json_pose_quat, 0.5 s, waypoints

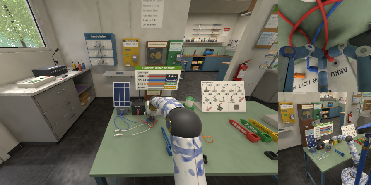R 664 39 789, 48 0 -88, 76 49 41, 7, tips 0 -10 131, 13 9 132, -10 1 131. Base. Camera 32 150 1328, 90 -1 -45, -1 -100 0
{"arm": {"position": [0.664, 0.039, 0.789], "rotation": [0.214, 0.488, 0.838, 0.122], "gripper": 0.007, "thumb": [0.000, -0.010, 0.131], "index": [0.013, 0.009, 0.132], "middle": [-0.010, 0.001, 0.131]}, "base": [0.000, 0.000, 0.000]}

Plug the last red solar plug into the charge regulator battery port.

{"arm": {"position": [0.676, 0.039, 0.791], "rotation": [0.230, 0.467, 0.844, 0.129], "gripper": 0.000, "thumb": [0.000, -0.007, 0.128], "index": [0.004, 0.002, 0.126], "middle": [-0.001, 0.001, 0.126]}, "base": [0.000, 0.000, -0.001]}
